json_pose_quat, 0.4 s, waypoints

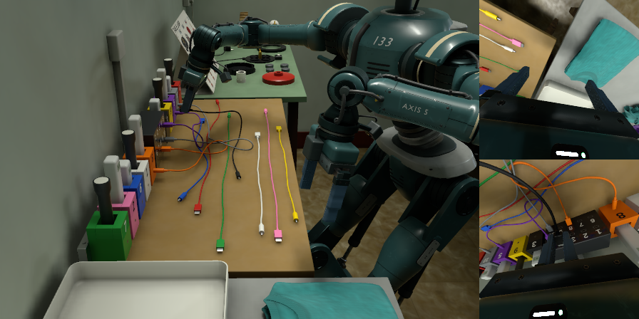R 493 -311 153, 29 -18 -94, 53 85 0, 16. L 428 328 180, 21 -3 -98, 14 99 0, 110. Base. Camera 835 1015 638, -32 -84 -43, -93 36 -2
{"right": {"position": [0.493, -0.311, 0.153], "rotation": [0.167, 0.270, 0.947, -0.049], "gripper": 0.016}, "left": {"position": [0.428, 0.328, 0.180], "rotation": [0.106, 0.072, 0.992, -0.007], "gripper": 0.110}, "base": [0.000, 0.000, 0.000]}

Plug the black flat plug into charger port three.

{"right": {"position": [0.534, -0.303, 0.094], "rotation": [0.173, 0.192, 0.965, -0.034], "gripper": 0.000}}
